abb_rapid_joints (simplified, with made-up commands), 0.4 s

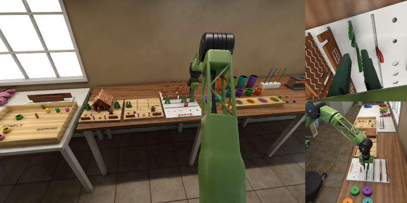R joints 15 53 76 0 51 75, 989 -251 82, 0 0 -100, -100 0 0, 22. Torso joints 615. Base. Camera 27 185 757, 80 -9 -60, -11 -99 0
MoveAbsJ [15.1,52.9,76.5,0.0,50.9,74.8], v10, fine, tool0;
g_MoveTo 21.6;
Set_torso [614.7];
Set_base [0.0,0.0,0.0];

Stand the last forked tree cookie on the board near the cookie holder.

MoveAbsJ [16.4,53.8,75.3,-0.2,51.0,73.6], v80, fine, tool0;
Set_base [0.1,-0.1,0.0];
